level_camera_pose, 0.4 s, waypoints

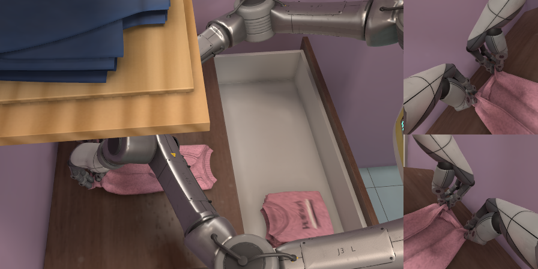R -253 917 722, -6 100 -4, -90 -7 -43, 2, tips 17 40 135, 25 56 136, 7 60 135, -11 51 131. L -246 917 622, -7 100 3, 95 8 -31, 0, tips 17 -42 134, 27 -55 136, 6 -55 135, -11 -51 131. Base. Camera 1150, 1 77 63, 100 -1 0
R437729430494600496410493457002t500500500i500500500m500500500r500500500 L439729405493600503595508469000t500500500i500500500m500500500r500500500 B500500500

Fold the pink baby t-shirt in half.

R438727430491600496410491458000t503525490i496484494m500494497 L440727406491600503594509469000t502479492i495513494m500505498
